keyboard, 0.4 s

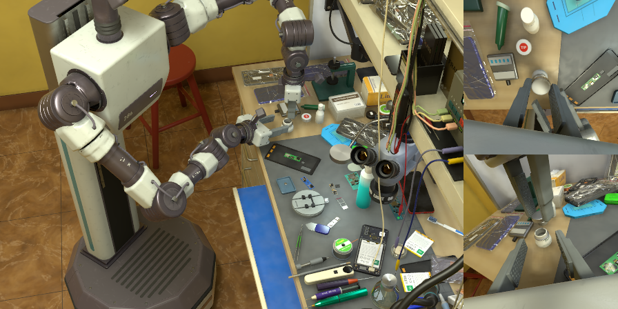R 121 1455 1544, 74 32 59, 63 0 -78, 54. L 158 1433 1565, 0 100 0, -8 0 -100, 32. Camera 1499, -1 72 70, 100 2 0

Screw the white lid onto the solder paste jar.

R> d5 f7 w5 L> x10
